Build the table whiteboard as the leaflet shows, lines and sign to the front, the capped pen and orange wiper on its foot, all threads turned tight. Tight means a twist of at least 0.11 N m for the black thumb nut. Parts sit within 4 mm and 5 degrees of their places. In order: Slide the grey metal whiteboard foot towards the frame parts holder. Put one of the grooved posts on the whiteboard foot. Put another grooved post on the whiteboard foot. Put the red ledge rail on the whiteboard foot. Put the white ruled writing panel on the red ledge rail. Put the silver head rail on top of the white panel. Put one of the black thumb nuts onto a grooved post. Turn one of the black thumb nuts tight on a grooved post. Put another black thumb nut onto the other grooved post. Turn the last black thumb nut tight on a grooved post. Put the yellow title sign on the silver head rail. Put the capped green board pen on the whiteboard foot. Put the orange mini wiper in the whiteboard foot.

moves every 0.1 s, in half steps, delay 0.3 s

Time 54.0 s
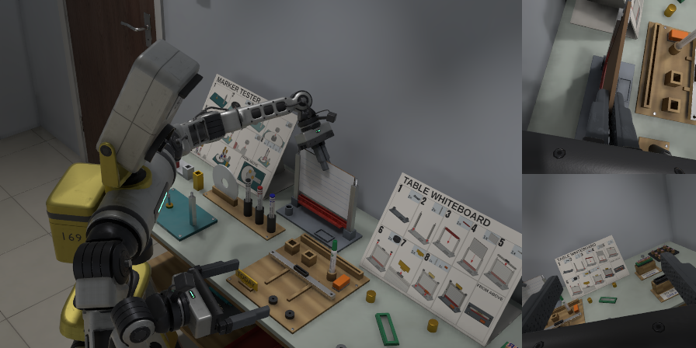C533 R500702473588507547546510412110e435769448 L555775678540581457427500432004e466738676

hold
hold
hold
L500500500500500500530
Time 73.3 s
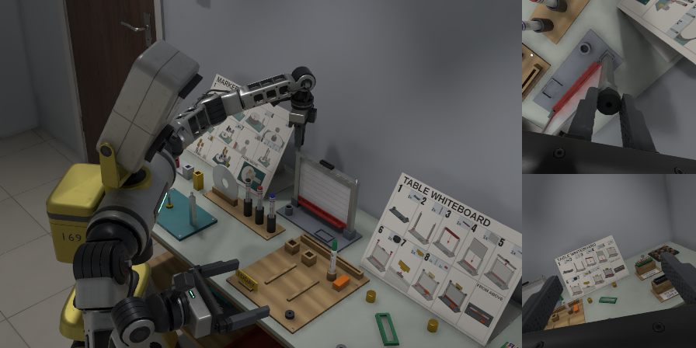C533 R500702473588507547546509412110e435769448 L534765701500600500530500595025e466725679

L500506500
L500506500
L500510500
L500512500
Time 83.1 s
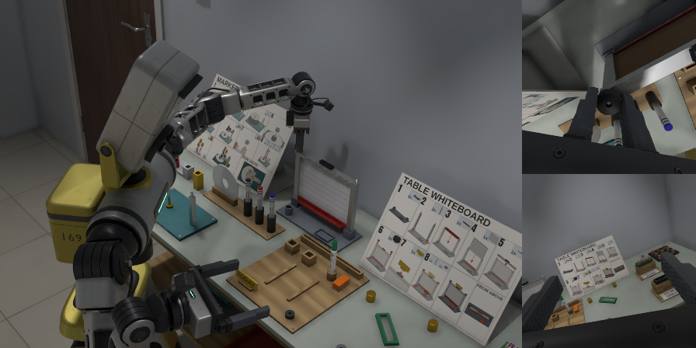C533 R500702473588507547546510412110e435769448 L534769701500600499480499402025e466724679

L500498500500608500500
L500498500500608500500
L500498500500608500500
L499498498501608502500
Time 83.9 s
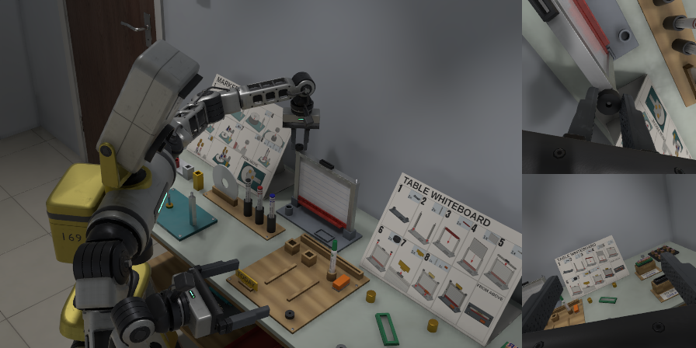C533 R500702473588507547546509412110e435769448 L534769701500600500403500524025e465723680

L500500500501542502500
hold
hold
L498500501501500502510
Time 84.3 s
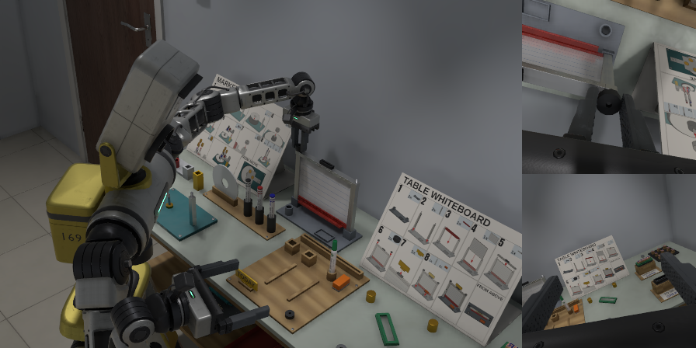C533 R500702473588507547546509412110e435769448 L534769701500600500432500574025e465723680

L498500501501500502508
L499500498500492500500
L501500497500456500500
L500500500500416500500
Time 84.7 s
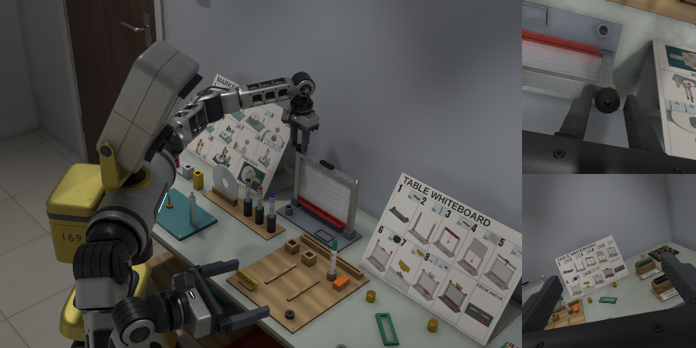C533 R500702473588507547546509412110e435769448 L534769701500600501433499574035e465723680

L500500500500396500500
L500500500500392500500
L502500499500392500500
L500500500500392500500
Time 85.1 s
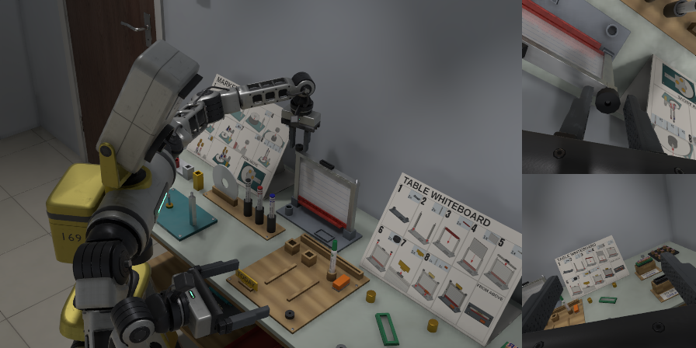C533 R500702473588507547546510412110e435769448 L534769701500600500405499531033e465723680

L500500500500392500500
L500500500500392500500
L500500500500392500500
L500500500500392500500
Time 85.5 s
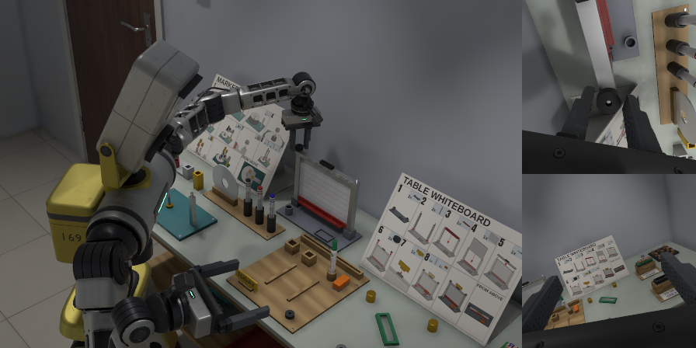C533 R500702473588507547546509412110e435769448 L534769701499600500412499452033e466723679

L500500500500392500500
L500500500500392500500
L500500500500392500500
L500500500500392500500
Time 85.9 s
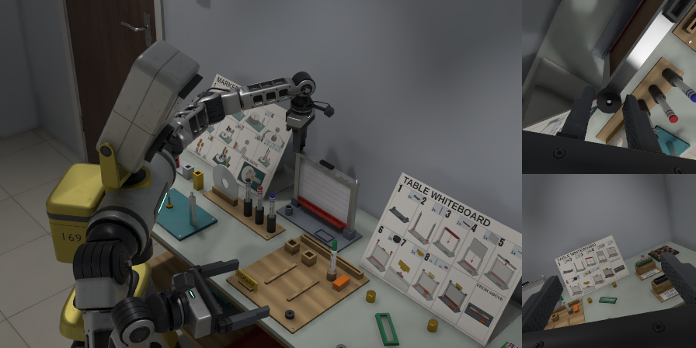C533 R500702473588507547546509412110e435769448 L534769701499600499473499404033e466724679

L500498500500392500500
L500498500500392500500
L500500500500392500500
L500500500501392502500
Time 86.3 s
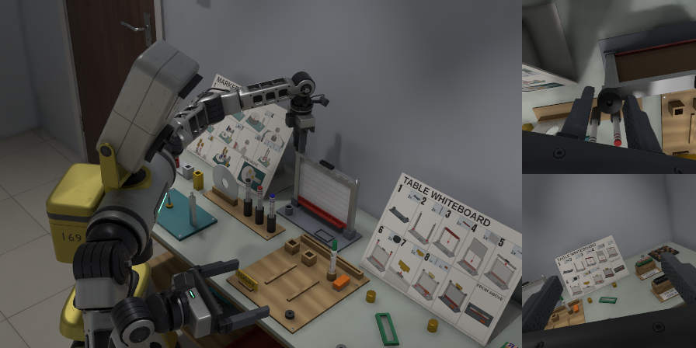C533 R500702473588507547546509412110e435769448 L534769701500600499551499414033e466724679

L500500500501392502500
L500500500500392500500
L500502500500392500500
L500500500500392500500
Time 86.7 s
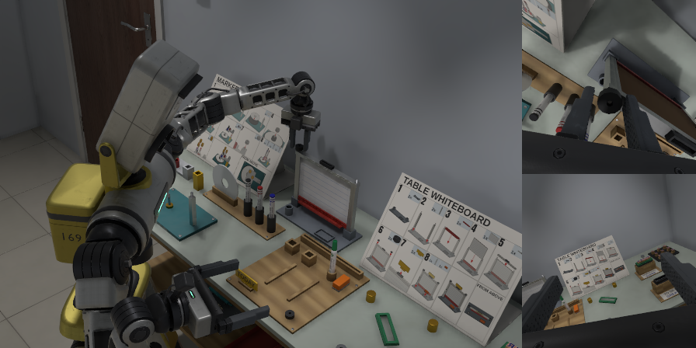C533 R500702473588507547546509412110e435769448 L534769701500600500597500477033e466724679

L500500500500392500500
L500500500500392500500
L500500500500392500500
L500500500500398500500
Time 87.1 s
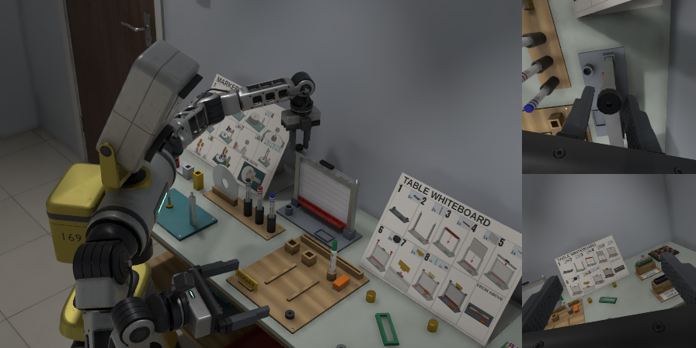C533 R500702473588507547546509412110e435769448 L534769701500600500584500554033e466724679

L500500500500436500500
hold
hold
L500500500500500500500
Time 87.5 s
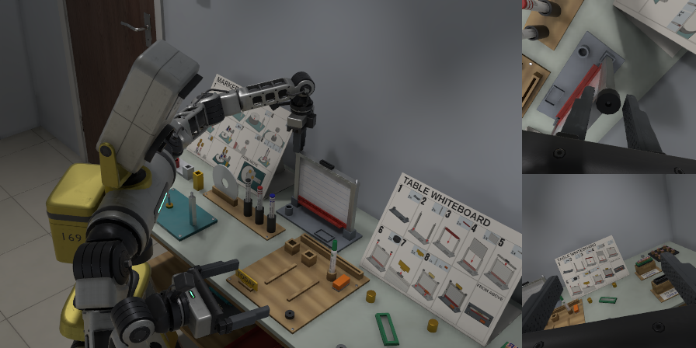C533 R500702473588507547546509412110e435769448 L534769701500600500531500595033e466725679

hold
L500500500500500500489
hold
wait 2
L500500500500508500500
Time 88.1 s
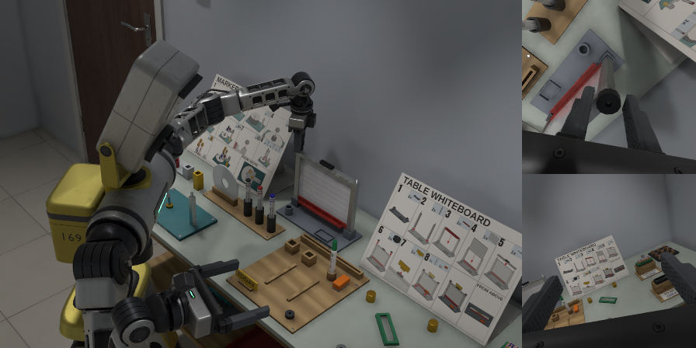C533 R500702473588507547546509412110e435769448 L534769701500600500530500595025e466725679

L500500500500544500495
L500500500500584500500
L500500500500604500500
L500500500500608500500
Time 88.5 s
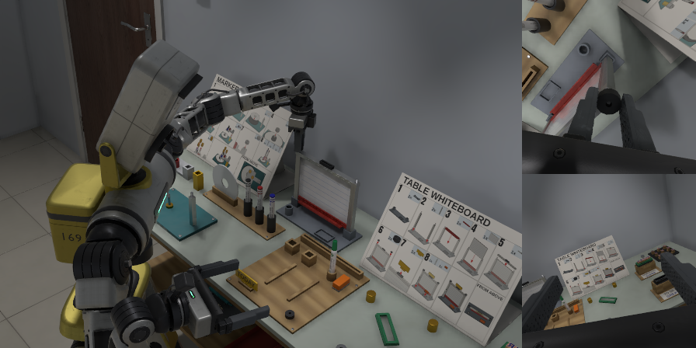C533 R500702473588507547546509412110e435769448 L534769701500600500536500593025e466725679

L500500500500608500500
L500500500500608500500
L500500500500608500500
L499500498500608500500
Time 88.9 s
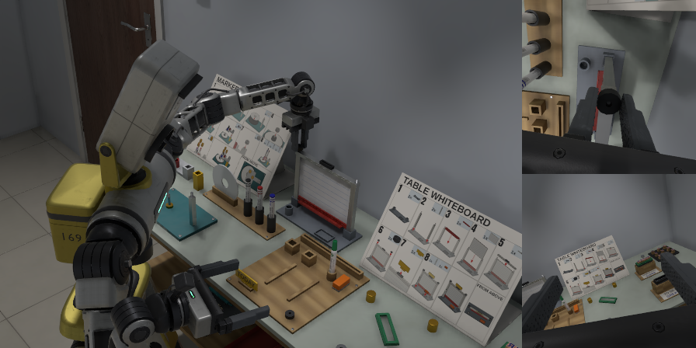C533 R500702473588507547546509412110e435769448 L534769701501600500590499543025e465724679

L497500499500608500500
L498500501501608502500
L500500500501608502500
L500500500501608502500
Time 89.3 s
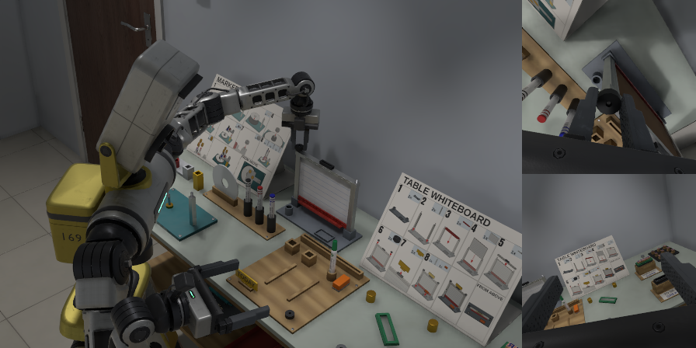C533 R500702473588507547546509412110e435769448 L534769701501600500593499464025e465724680

L498500501500608500500
L498500501500608500500
L500500500500608500500
L500500500501608502500
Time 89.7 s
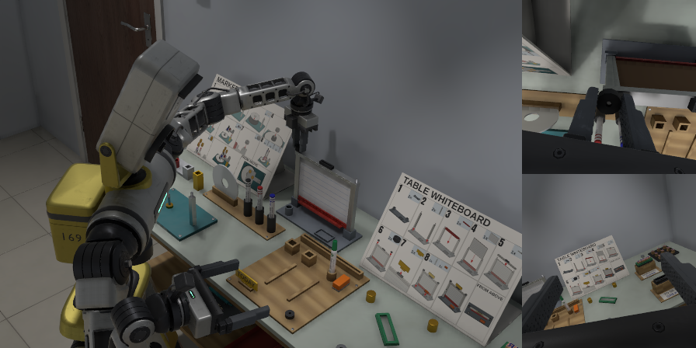C533 R500702473588507547546510412110e435769448 L534769701500600500539500408025e466724680

L500500500501608502500
L498500501500610500500
L498500501500610500500
L500500500500608500500
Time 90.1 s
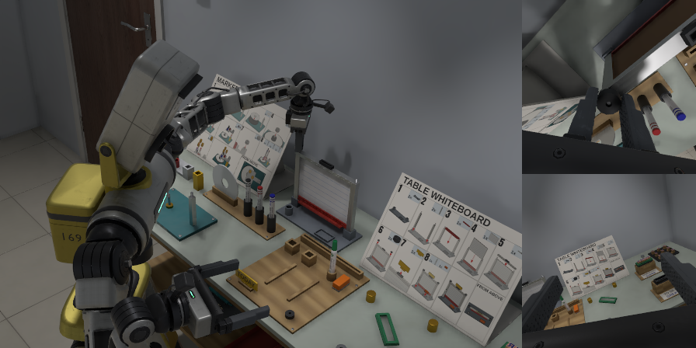C533 R500702473588507547546509412110e435769448 L534769701500600500461500408025e466723679

L500500500500608500500
L500500500500608500500
L499498498501608502500
L499498498501608502500
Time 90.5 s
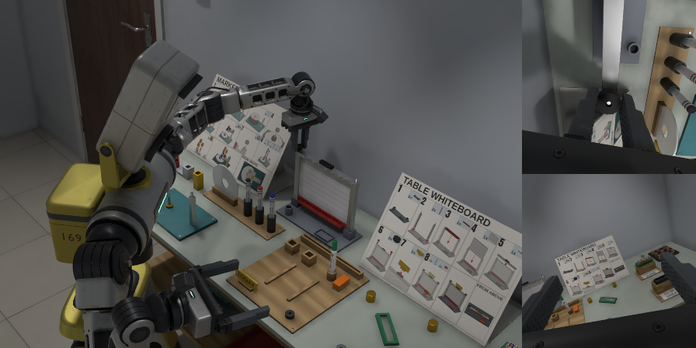C533 R500702473588507547546509412110e435769448 L534769701500600500410500456025e465723680

L500500500501608502500
L498500501500600500500
L498500501500564500500
L500500500501524502500
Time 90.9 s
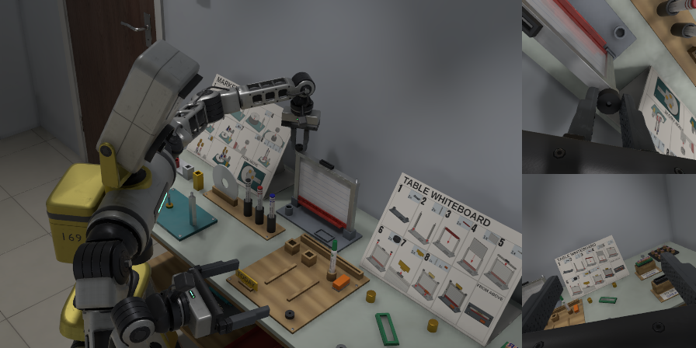C533 R500702473588507547546510412110e435769448 L534769701500600501410500543025e465723680

hold
hold
L498498501500500500510
L498498501500500500508
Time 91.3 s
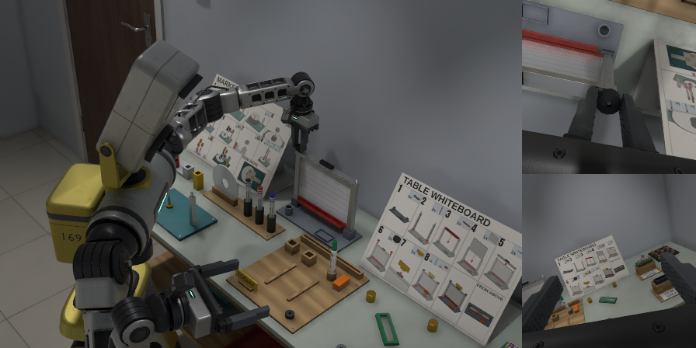C533 R500702473588507547546509412110e435769448 L534769701501600500433500574025e465722680

hold
hold
L499502498501492502500
L500502500500454500500
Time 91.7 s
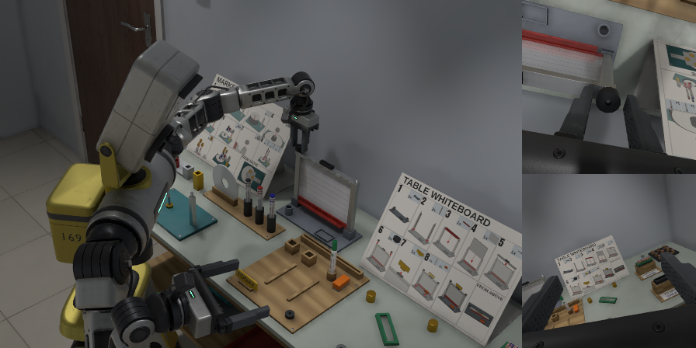C533 R500702473588507547546509412110e435769448 L534769701501600500433500574034e465722680

L500500500500416500500
L500500500498396501500
L502500499500392500500
L502500499500392500500
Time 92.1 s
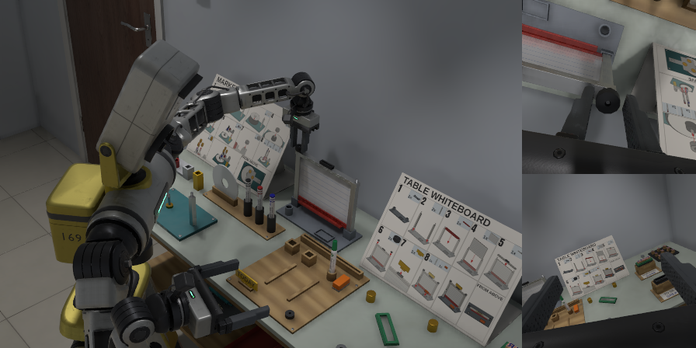C533 R500702473588507547546509412110e435769448 L534769701500600501418500557033e465723680

L500500500500392500500
L498500501500392500500
L498500501500392500500
L500500500500392500500
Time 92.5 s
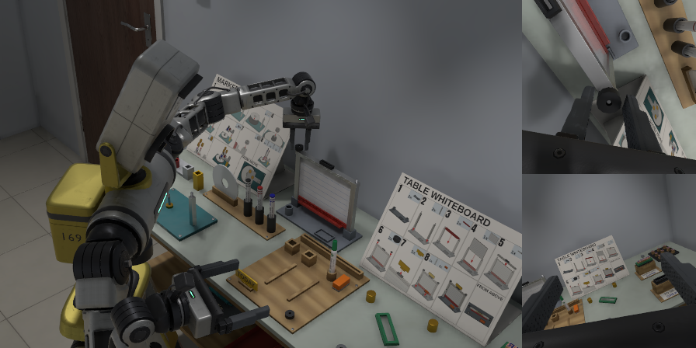C533 R500702473588507547546509412110e435769448 L534769701499600500402499481033e466723679

L500500500500392500500
L500500500500392500500
L500500500502392499500
L500500500500392500500
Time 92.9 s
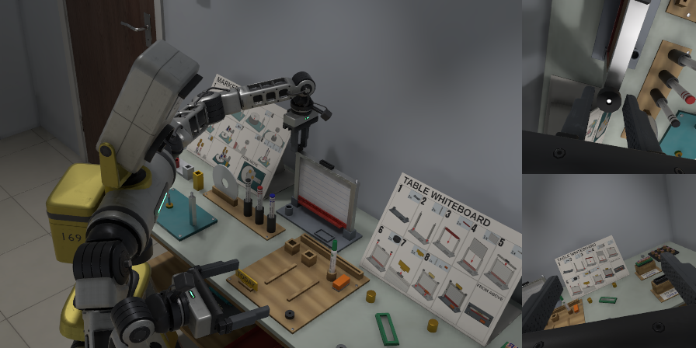C533 R500702473588507547546509412110e435769448 L534769701499600499446499416033e466724679

L500500500500392500500
L500500500500392500500
L500500500500392500500
L500498500500392500500
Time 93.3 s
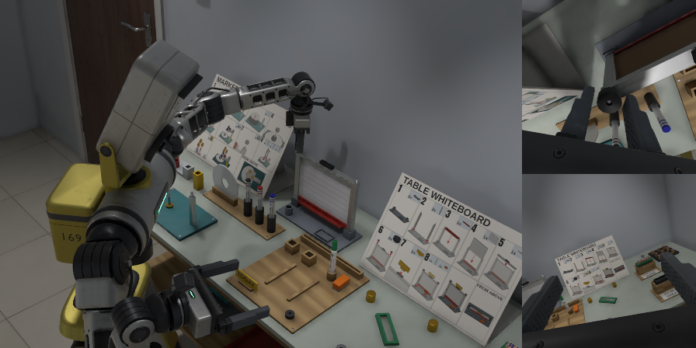C533 R500702473588507547546509412110e435769448 L534769701500600499523499403033e466724679

L500500500500392500500
L500500500500392500500
L500500500500392500500
L500500500500392500500
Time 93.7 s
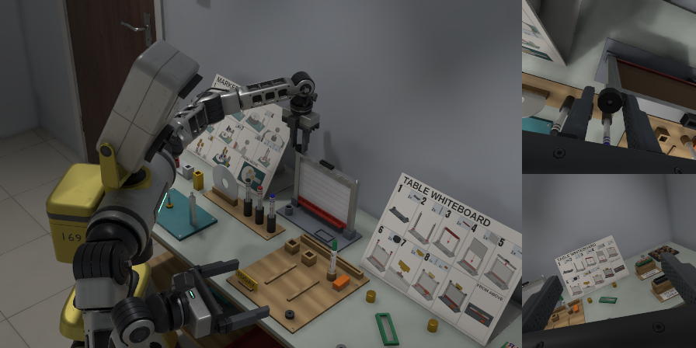C533 R500702473588507547546509412110e435769448 L534769701500600499581499441033e466724680

L500500500500392500500
L500500500500392500500
L500500500500392500500
L500500500500392500500
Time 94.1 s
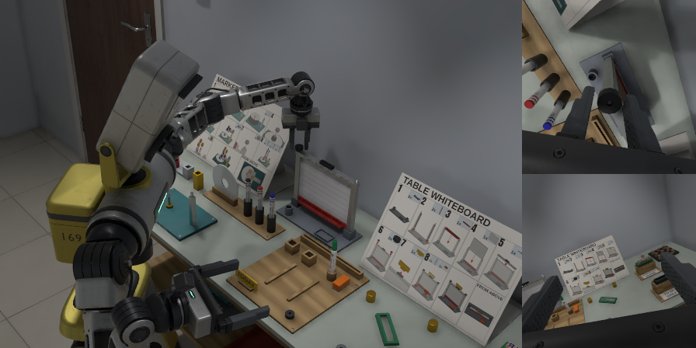C533 R500702473588507547546509412110e435769448 L534769701501600500598499517033e465724680

L500500500498400501500
L500500500498436501500
L502500499500476500500
hold
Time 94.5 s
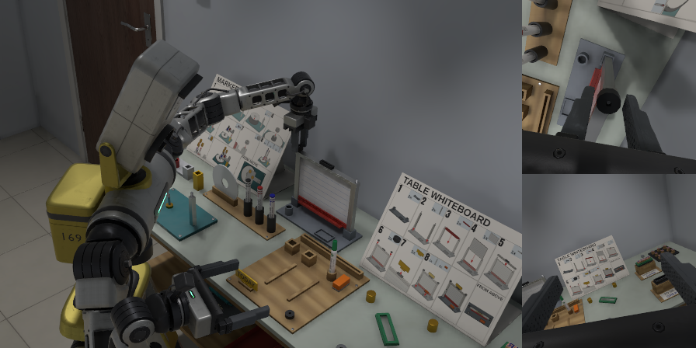C533 R500702473588507547546509412110e435769448 L534769701500600501548499588033e466725679

hold
L500500500500500500489
hold
hold
